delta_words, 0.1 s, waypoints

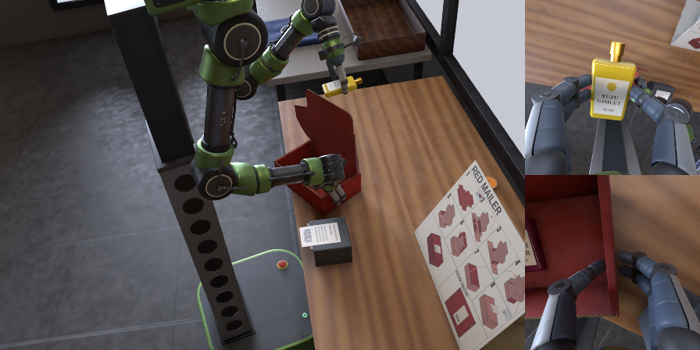R 56 1182 1164, 22 96 19, 59 2 -81, 18, tips 0 -19 145, 12 17 146, -12 17 147. L 110 845 1296, 16 99 3, 17 0 -99, 51, tips 0 32 145, 12 -35 147, -12 -37 146. Base. Camera 1235, -10 67 74, 99 15 0

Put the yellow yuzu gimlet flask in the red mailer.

R left 1 close 16t500507500i500494500m500494500 L near 1 tipaway 0 close 14t500486496i500517496m500509499 B500500500
